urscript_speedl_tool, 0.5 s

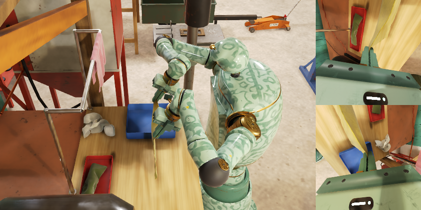R -11 914 1065, -48 88 -1, -88 -48 -1, 2. L -6 916 852, -47 88 0, 88 47 1, 2. Base. Camera 1235, 0 66 75, 100 0 0

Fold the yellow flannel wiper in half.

speedl(in_tool([-0.001, -0.029, -0.012, 0.32, 0.00, 0.00]), a=5) # right
rq_move(255) # right
speedl(in_tool([0.000, 0.027, -0.011, -0.33, 0.00, 0.00]), a=5) # left
rq_move(255) # left
set_base([0.000, 0.000, 0.000])
